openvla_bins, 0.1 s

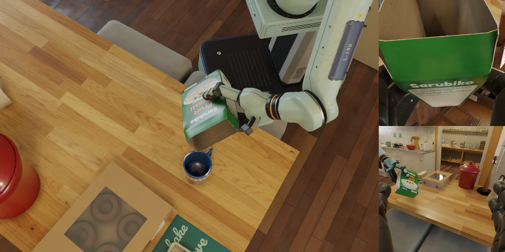R -84 -660 957, -18 93 -32, -98 -18 4, 152, tips 0 -92 177, 15 90 178, -15 90 178. L 79 -54 924, -67 -5 74, -56 -61 -56, 63, tips 0 44 176, 15 -41 178, -15 -41 178. Camera 985, 3 -42 -91

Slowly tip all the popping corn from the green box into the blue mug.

128 128 128 128 128 128 255 128 128 128 128 128 128 128 128 128 126 129 126 139 125 124 81 128 128 128 128 128 128 128 128 128
